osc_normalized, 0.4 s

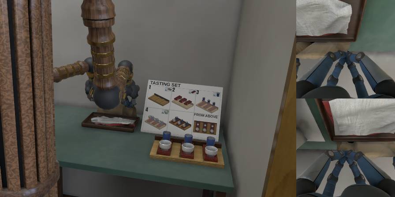R 779 -212 105, 50 0 -86, 60 72 35, 8, tips 0 -13 180, 8 -2 180, 0 14 179, -9 1 178. L 778 -24 106, 52 0 -86, -62 69 -37, 2, tips 0 10 180, 11 2 180, -1 -11 180, -11 -1 181. Base. Camera -776 -558 617, 95 14 -28, 17 -98 6

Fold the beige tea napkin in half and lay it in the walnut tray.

[-0.127, -0.002, -0.027, 0.000, 0.000, 0.000, 1.00, 0.000, 0.000, 0.000, 0.000, 0.000, 0.000, 0.000, 0.000, 0.000, 0.000, 0.000, 0.000, -0.130, -0.002, -0.029, 0.004, 0.006, -0.001, 1.00, 0.000, 0.000, 0.000, 0.000, 0.000, 0.000, 0.000, 0.000, 0.000, 0.000, 0.000, 0.000, 0.000, 0.000, 0.000]
